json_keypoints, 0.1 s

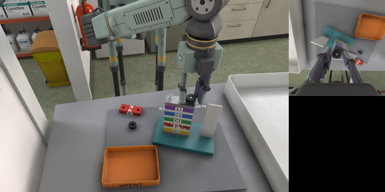R 748 178 187, 0 0 -100, 20 -98 0, 34. Base. Camera 1163 66 559, -74 -2 -67, -1 100 -2
{"arm": {"points": [748.6, 178.3, 307.2, 743.0, 204.5, 187.2, 754.0, 151.7, 187.2]}, "base": [0.0, 0.0, 0.000]}

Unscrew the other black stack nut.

{"arm": {"points": [748.9, 178.3, 307.2, 757.0, 203.8, 187.1, 740.2, 152.5, 187.2]}}
